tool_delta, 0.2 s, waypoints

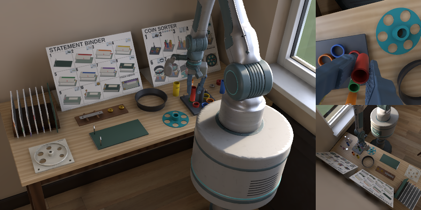R 179 967 1428, -1 100 0, -100 -1 4, 23. Base. Camera 1076, 2 59 81, 100 -3 0

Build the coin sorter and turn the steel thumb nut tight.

R485477516501500508492 B500500499
